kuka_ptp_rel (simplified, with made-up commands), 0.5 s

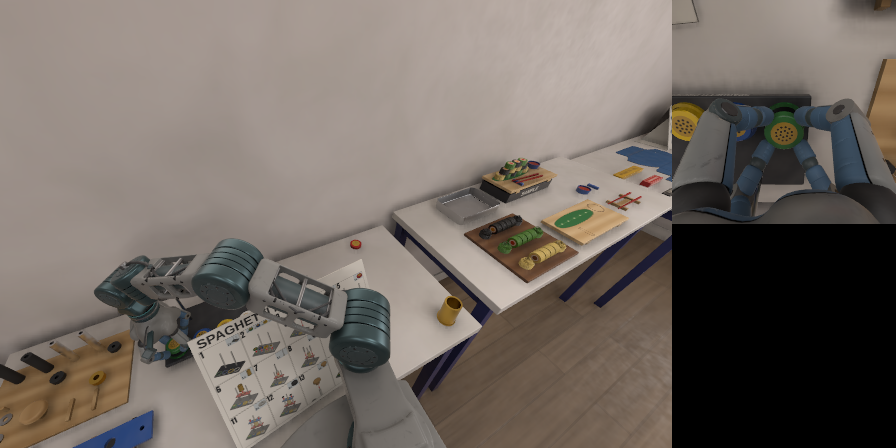R joints 7 -63 56 60 0 64 9, 506 405 50, 0 -1 -100, 68 74 -1, 41, tips 0 -30 157, 30 0 157, 0 31 157, -31 0 157. Torso joints 580. Base. Camera 18 129 762, 70 -32 -64, -41 -91 0

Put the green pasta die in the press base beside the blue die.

PTP_REL {A1 -0.10, A2 0.10, A3 0.43, A4 0.03, A5 0.00, A6 -0.44, A7 -0.01}
GRIP(26.6)
